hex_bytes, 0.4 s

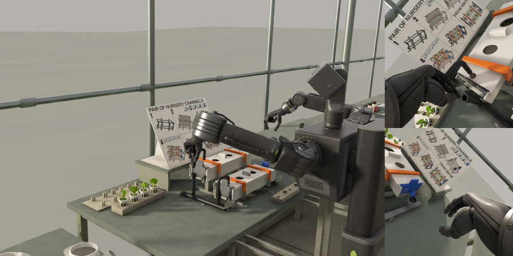R 413 489 2002, -13 99 5, -92 -14 37, 27, tips 12 19 104, 20 59 106, 6 60 106, -8 34 56, -18 33 50. L 19 543 1638, -4 100 -1, 51 1 -86, 5, tips 12 -29 104, 20 -47 105, 5 -47 105, -9 -35 48, -18 -34 44. Base. Camera 1545, 0 24 97, 100 -2 0

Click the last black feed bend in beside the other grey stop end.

800800800800800800A898008008008008008008008008008008008008008008007FF7FD83380A7F3801FFF80981980A7F87F28098007F37F880280080E800800800800800800
